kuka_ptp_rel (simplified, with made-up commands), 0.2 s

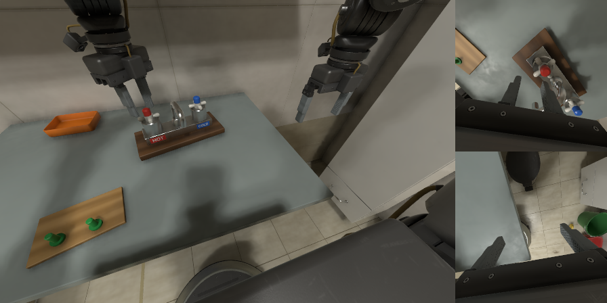R joints -14 141 31 118 -68 46 149, 399 -376 118, 0 0 -100, 0 -100 0, 110. L joints 142 0 -125 79 -68 58 -148, 525 74 148, 0 0 -100, 75 -66 0, 40. Torso joints 465. Base. Head -18 45. Camera 127 -25 342, 67 -22 -71, -31 -95 0

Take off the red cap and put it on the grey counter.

R: PTP_REL {A1 0.17, A2 -0.05, A3 0.04, A4 0.16, A5 -0.03, A6 0.02, A7 0.10}
L: PTP_REL {A1 -1.33, A2 -2.55, A3 -3.46, A4 -6.14, A5 -0.78, A6 2.46, A7 0.06}
